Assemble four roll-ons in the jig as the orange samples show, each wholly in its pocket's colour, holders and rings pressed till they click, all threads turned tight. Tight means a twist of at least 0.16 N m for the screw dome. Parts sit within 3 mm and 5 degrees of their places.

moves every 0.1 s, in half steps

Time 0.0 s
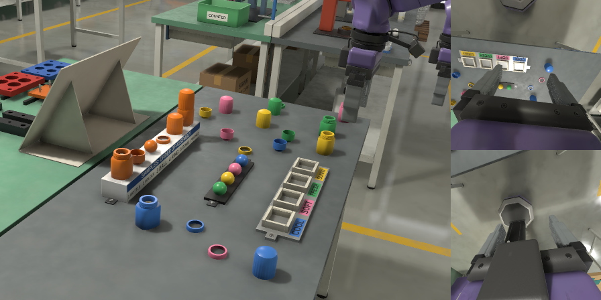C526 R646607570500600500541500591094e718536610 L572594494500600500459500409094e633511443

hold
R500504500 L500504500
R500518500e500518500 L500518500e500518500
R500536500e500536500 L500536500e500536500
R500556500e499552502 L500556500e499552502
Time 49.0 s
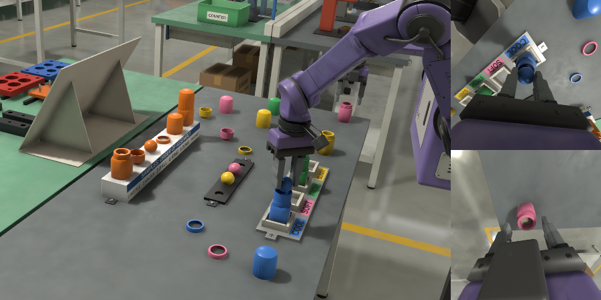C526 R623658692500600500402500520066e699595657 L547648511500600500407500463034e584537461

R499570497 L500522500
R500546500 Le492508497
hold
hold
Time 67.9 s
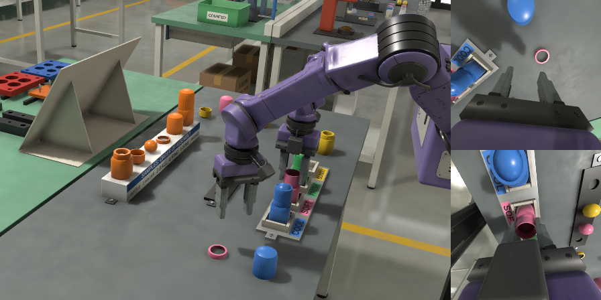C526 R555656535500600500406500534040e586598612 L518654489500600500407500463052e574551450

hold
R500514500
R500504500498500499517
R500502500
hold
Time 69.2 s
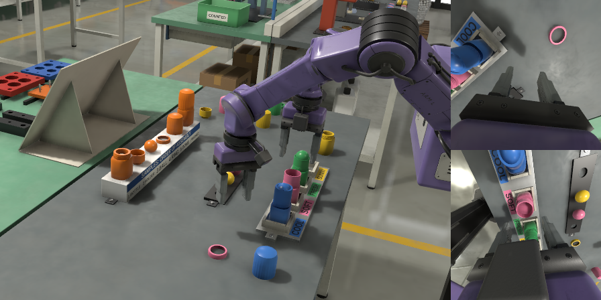C526 R558642542500600500407500536066e589590621 L518654507500600499407500463052e570551463

R556488634501512498500e561486627 L508500646
R560504639501512498500e575502631 L507500645
R562510640501514498500e587506627 L507500645
R564514641501514498500e598510621 L507500645
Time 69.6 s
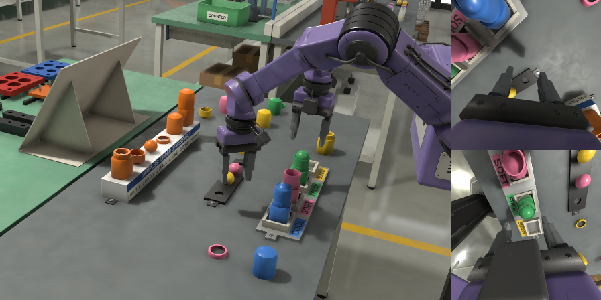C526 R566640560500600499409500541066e599589641 L519654527500600499407500463052e567552479

R563514638501514498500e610510614 L508500646
R563516638501512498500e621512604 L508500643
R563514638501512498500e634514596 L507504637
R562516640501512498500e646520587 L506508628
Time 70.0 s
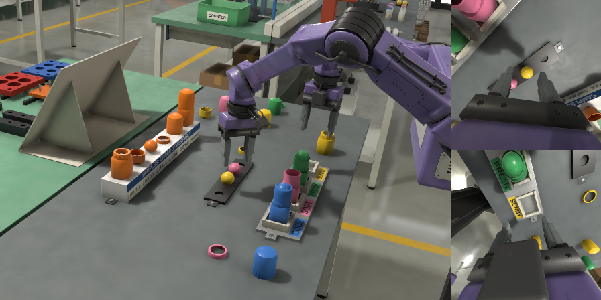C526 R576642585499600499412500548066e618591659 L521654552500600499407500463052e565558495

R562516640501514498500e654518571 L506516606
R562518640501514498500e660516555 L505522581
R560524632503514499500 L502526549
R555532618503514499500 L502522523
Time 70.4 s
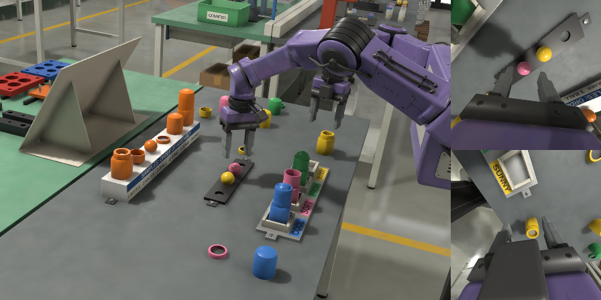C526 R586645607499600499416500555066e643593669 L521657567500600499407500463052e565565506

R543544592503512499500 L500516507
R532550566502510497500
R517546537
R508534517
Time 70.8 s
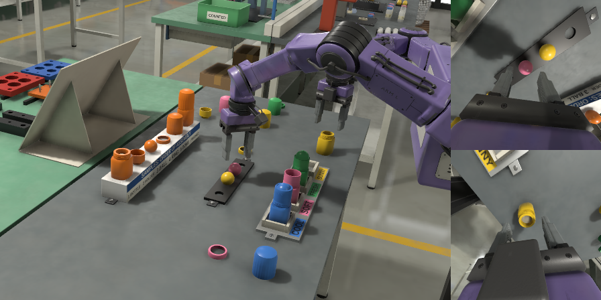C526 R592651618500600499419500559066e658595670 L522659568500600500407500463052e565566508

R503520507
hold
hold
R500500500
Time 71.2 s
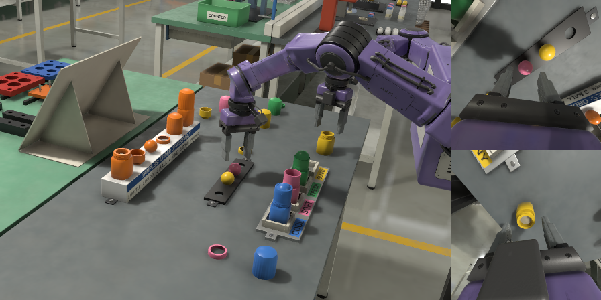C526 R592654620501600500420501560066e659595670 L521659568500600500407500463052e565566507

hold
hold
L500522500
L500544500
L502556501
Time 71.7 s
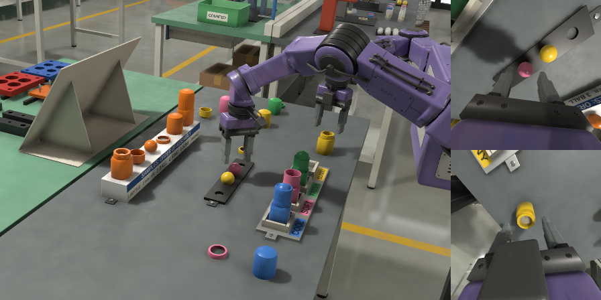C526 R592654620501600500420501560066e659595670 L522662568500600500407500463052e565568508

L500552500
L500536500
hold
hold
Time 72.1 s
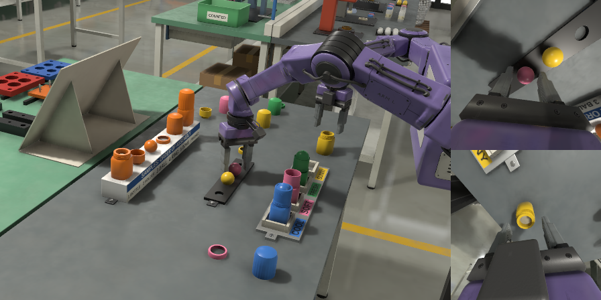C526 R592654620501600500420501560066e659595670 L521669568500600500407500463052e564572509

hold
hold
L500500500500500500477
hold
hold
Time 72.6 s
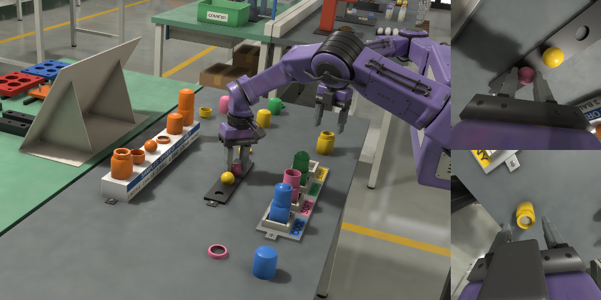C526 R592654620501600500420501560066e659595670 L522669568500600500407500463034e564572510

hold
L502482497500500500493
L507454493500500500504
L524424477
L545408455
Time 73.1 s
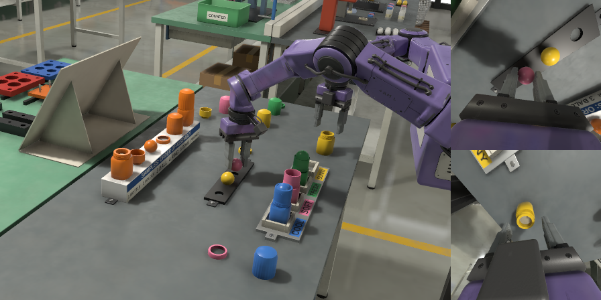C526 R592655620501600500420501560066e659595670 L522664567500600500407500463034e565567508

L569408433e533390426
L585416417
L595426409
L597432405
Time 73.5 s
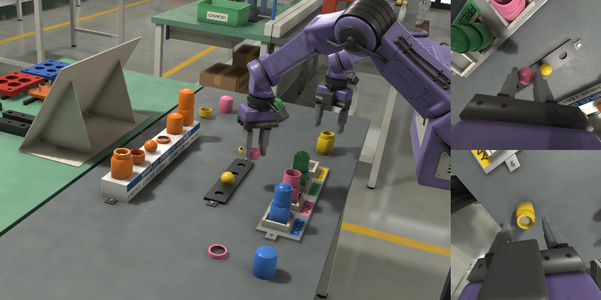C526 R592654620501600500420501560066e659595670 L532651558499600500407499463034e571549495

L597438405
L595446409
L585458417
L570476431
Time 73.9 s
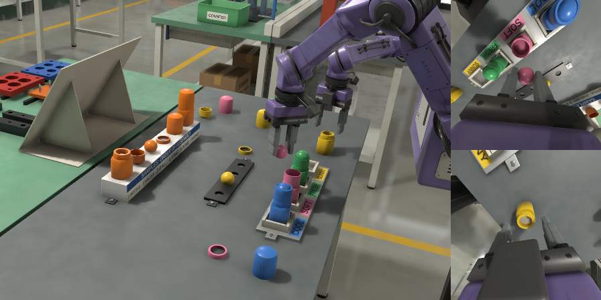C526 R592654620501600500420501560066e659595670 L548641541499600500407500463034e582537482

L551494450e528478454
L528510471
L513514487
hold
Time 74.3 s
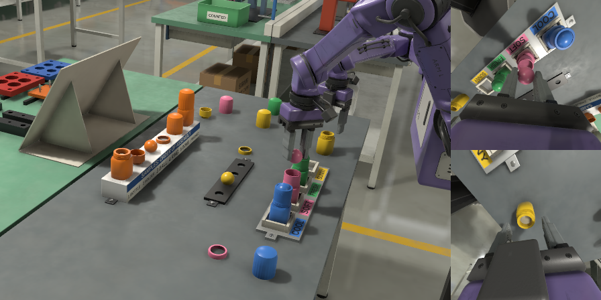C526 R592654620501600500420501560066e659595670 L555641535500600500407500463034e585534476

hold
hold
hold
L500520500
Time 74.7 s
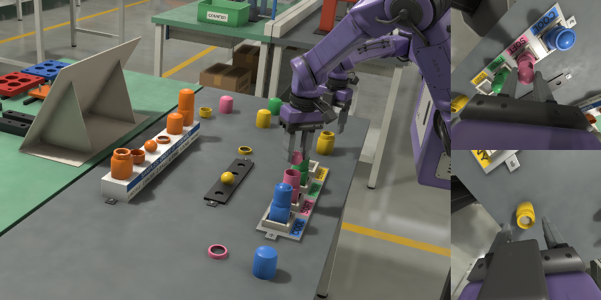C526 R592654620501600500420501560066e659595670 L555641535500600500407500463034e585534476

R500504500 L500540500
R500530500499502502500 L500552500
R500560500 L500548500502500501500
R500574500 L500534500
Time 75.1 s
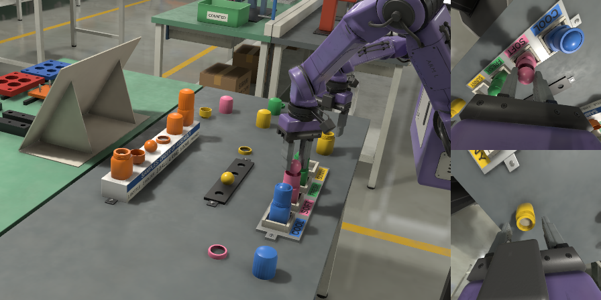C526 R592658620500600500420500560066e659596670 L555648535500600500407500463034e582536480

R503570499 L500520500
R501546498 L501510498
hold
hold
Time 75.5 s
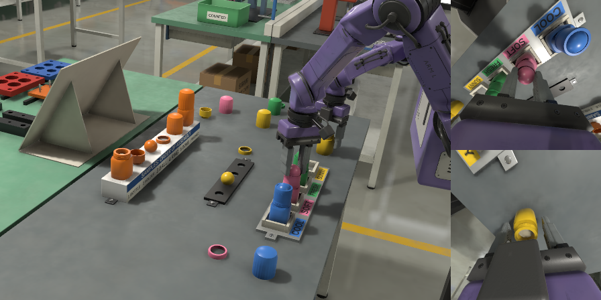C526 R592667620500600499420500560066e658598670 L555651535500600500407500463034e581537481

R500502500 L500500500
hold
R500500500500500500470 L500500500500500500516
hold
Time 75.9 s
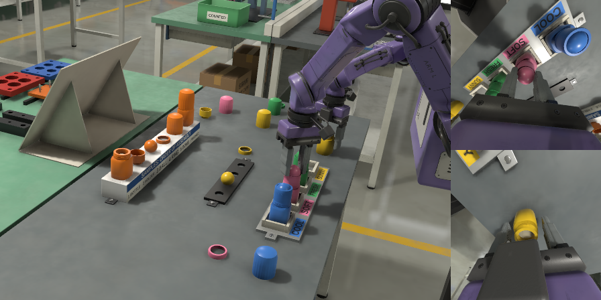C526 R592667620500600499420500560057e658598670 L555651535500600500407500463048e581537481

hold
hold
R497488491 L500484500
R487464475500500500493 L499454497
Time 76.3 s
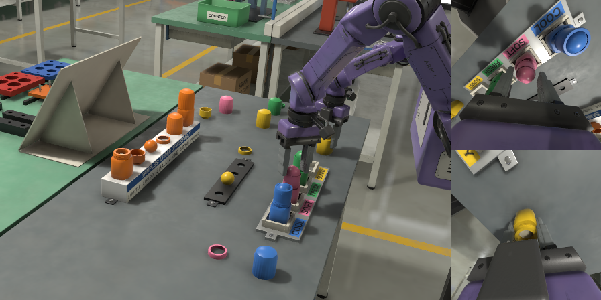C526 R592667619500600499420500560041e658598670 L555650535500600500407500463050e581537481

R471446448500498500504e438498496 L484436480
R456440417502490501500e398504489 L463434450
R442446391500482500500 L439454421500500500510
R434454377500474500500 L424480401
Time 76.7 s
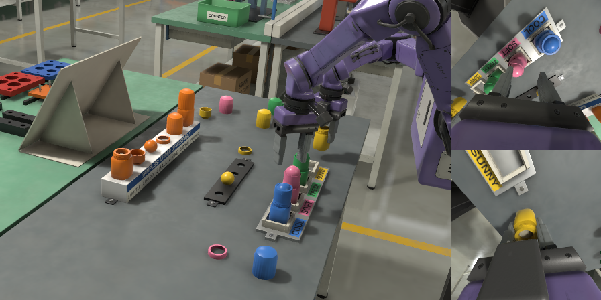C526 R587659609500600500418500557041e645598669 L551641530500600501407500463052e585535472

R432462373500470500500 L417502392e489526421
R436470378500468500500 L417512389e483532427
R444480390499470502500 L418518390e482536431
R455494411499472502500 L417518389e482536439
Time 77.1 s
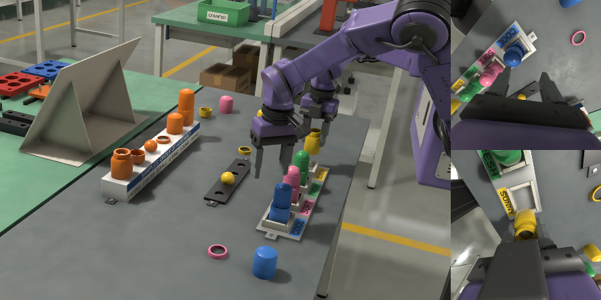C526 R575653588500600500409500541041e621596661 L535642510500600501407500463060e582539459

R467506436499478502500 L417522389e482540443
R482516465 L417522389e481542448
R493516486 L417528392e480546454
L421536394e477550459
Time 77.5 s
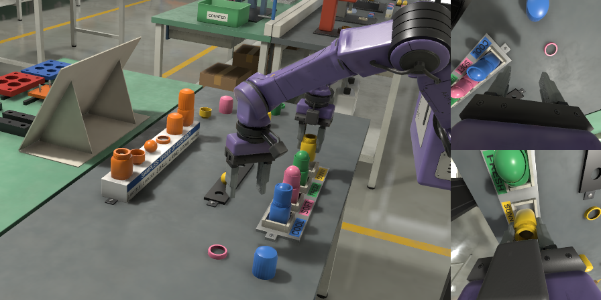C526 R572655582500600500406500534041e613598655 L522645493500600501407500463060e580546450

L429552404
L440570419
L455580440
R499500502 L471580464
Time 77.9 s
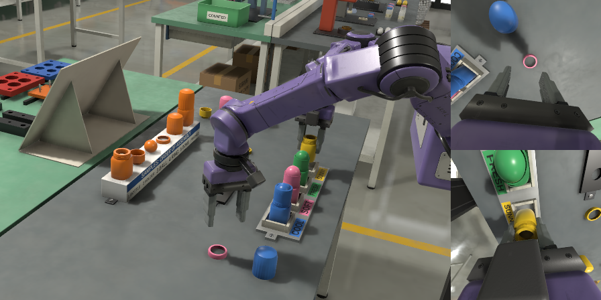C526 R572656582500600500406500534041e613598655 L513656480500600501407501463060e575554446

L485566483
L494546494
L498526499
L500512500
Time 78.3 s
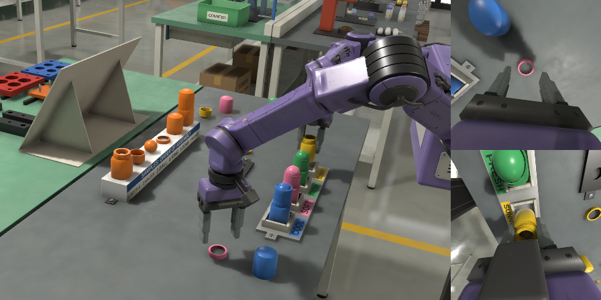C526 R572656582500600500406500534041e613598655 L511663479500600500407500463060e571559447

hold
hold
hold
R500516500500502500500
R502532501 L502504501
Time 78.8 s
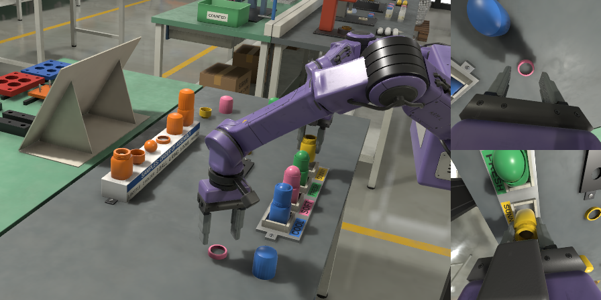C526 R572656582500600500406500534041e613598655 L511664479500600500407500463060e571559447

R502544501 L499522502
R502544501e504528500 L499544502
R500538500 L499554502
R500528500 L500552500
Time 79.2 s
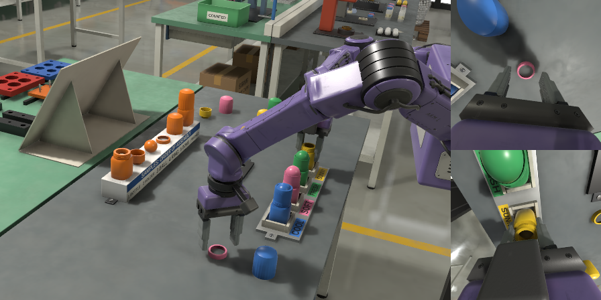C526 R572663582500600500406500535041e613602655 L511669479500600500407500463060e569561448

R500518500 L500534500500500500500
hold
hold
hold
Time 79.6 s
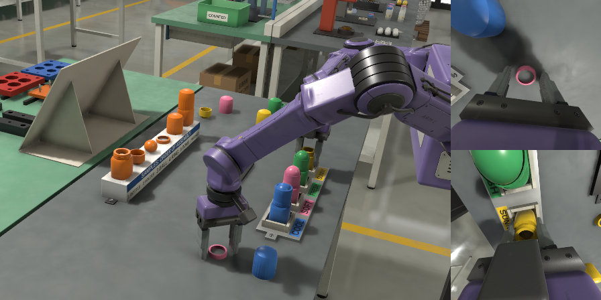C526 R572665582500600500406500535041e614604655 L511673479500600500407500463060e567563449

R500500500500500500520 L500500500500500500473
hold
hold
hold
R502494501 L502494501
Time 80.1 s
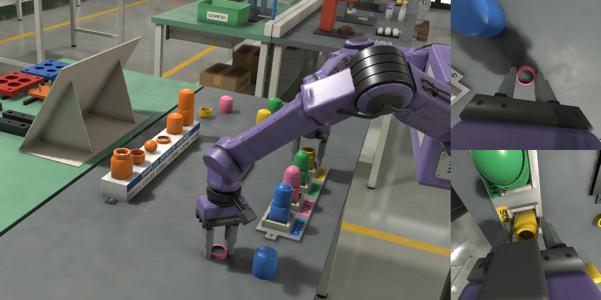C526 R572665582500600500406500535061e614604655 L511673479500600500407500463040e567563449

R502468501 L502470501500500500492e511488490
R502434501 L504438505e523472486
R500398507 L512406515e536454485
R499382521 L523388527e543442492
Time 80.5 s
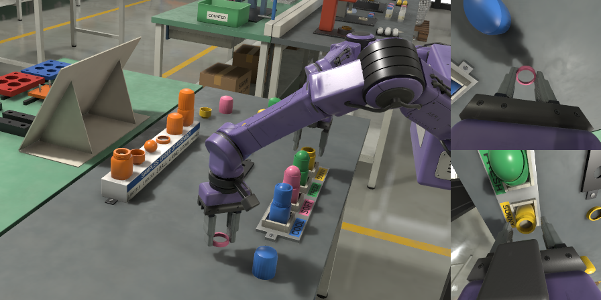C526 R572655583500600500406500535061e614599655 L512664480500600500407500463039e570560447

R496400557 L540388549e546436503
R498436596 L554400568e543436514
R494474627 L568422587e537440528
R495498644 L576442599e530444538
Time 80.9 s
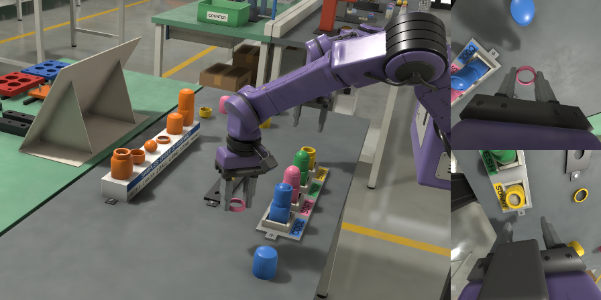C526 R571644597500600500406500535061e622593661 L520648491499600500407500463039e577549448

R493510648 L582458605e523450546
R495514649 L584468606e520456551
R495514649 L584470609e519458555
R495514649 L584472609e519462560
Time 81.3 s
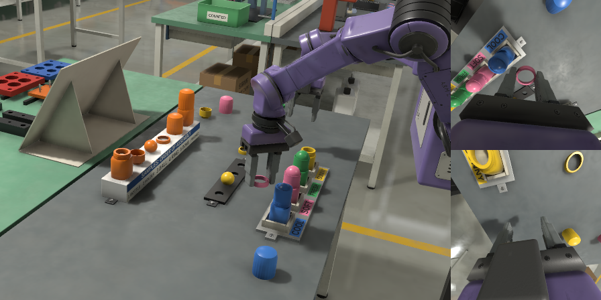C526 R570646620500600499406500535061e638595668 L533643508499600500407499463039e581541456

R493514650 L586472610e519464562
R495516649 L584472609e519468562
R493514648 L580476604
R493514648 L576482596
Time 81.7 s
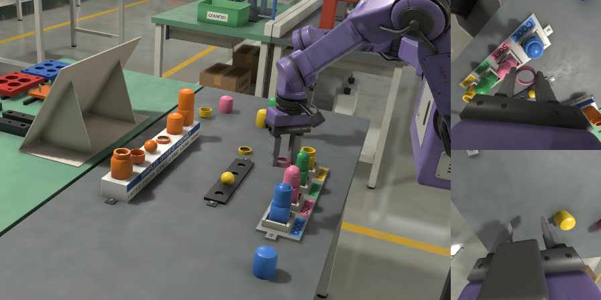C526 R569649644500600499406500535061e648596670 L547638525499600500407499463039e584536466

R493514648 L564494582
R495514649 L550508563
R493514648 L532516539
R493514648 L516518520
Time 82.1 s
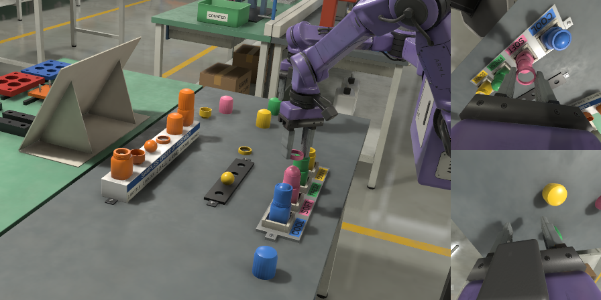C526 R568651668500600499406500535061e652596670 L555639535500600500407500463039e586533475

R493514648e488510497 L505512508
R493514648
R494514646
R492516645
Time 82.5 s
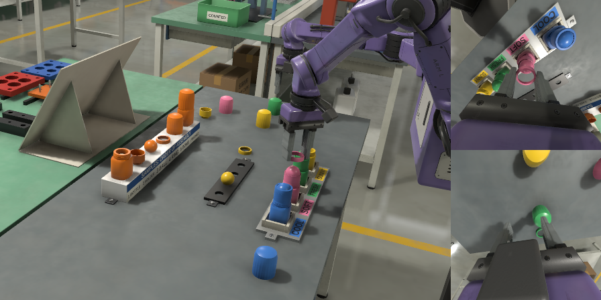C526 R567653688500600499406501535061e649597670 L555641535500600500407500463039e585534476

R492520638
R494528624
R494540594
R496550562
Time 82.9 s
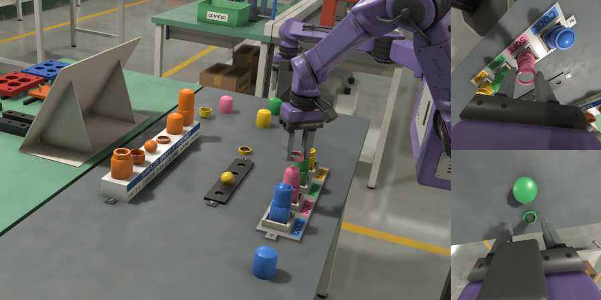C526 R567658710500600499406501535061e640598668 L555641535500600500407500463039e585534476

R497548531
R497536512
R496520502
hold
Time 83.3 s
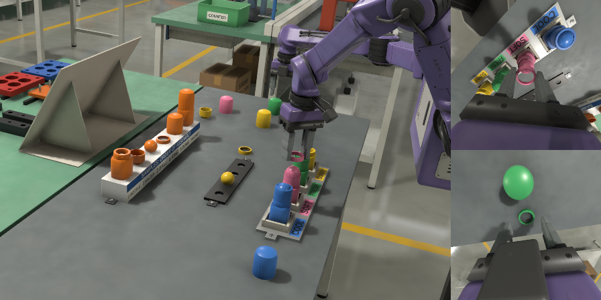C526 R566664713500600500406500535061e636600667 L555641535500600500407500463039e585534476

hold
hold
hold
L501522498
L501540498
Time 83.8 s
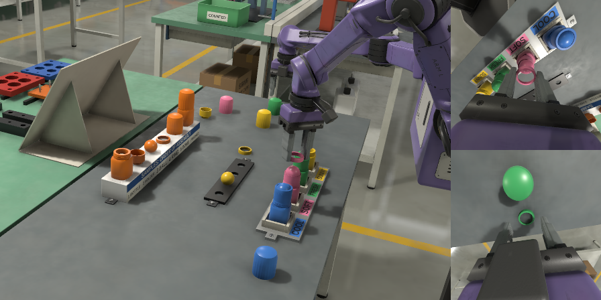C526 R566664713500600500406500535061e636601667 L555642535500600500407500463039e585534476

L501552498
L500548500
L500534500
L501522498
